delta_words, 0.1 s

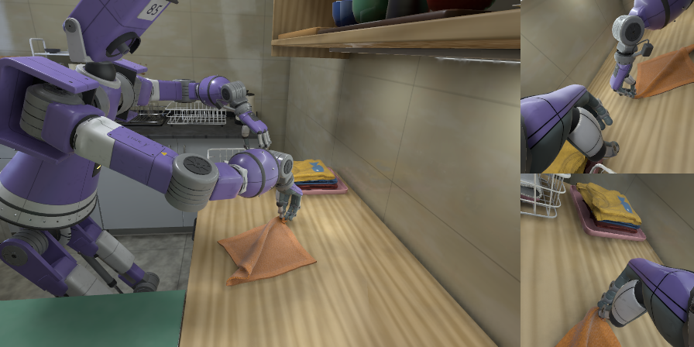R 95 497 856, -8 99 -7, 62 11 78, 0, tips 15 38 124, 22 48 125, 4 47 125, -12 47 122. L -11 340 1021, 0 100 0, -83 0 56, 29, tips 15 -25 124, 21 -68 125, 4 -69 126, -13 -69 121. Base. Camera 528, 1 38 92, 100 -4 0

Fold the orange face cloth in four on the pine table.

R down 3 tipaway 0t504529486i497484492m500495496r500505500 L right 0 open 1t500501500i500500500m499499500r500499501 B500500500
